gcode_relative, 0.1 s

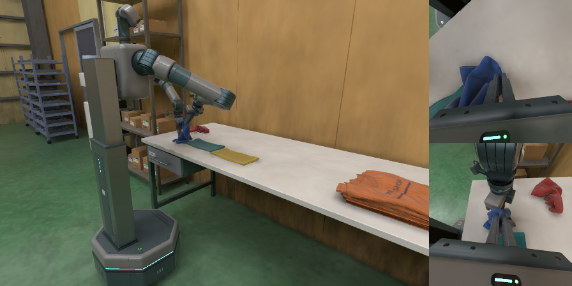R 450 -28 954, 0 67 -74, 99 -13 -11, 9. L 453 70 816, 0 0 -100, 41 91 0, 9. Base. Camera -644 -1474 1356, 66 69 -30, 72 -69 -1

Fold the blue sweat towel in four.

T1 G91 G1 X-0.2 Y-1.1 Z-0.4 A0.0 B0.0 C0.0 S4.8
T2 G91 G1 X-0.2 Y4.2 Z3.1
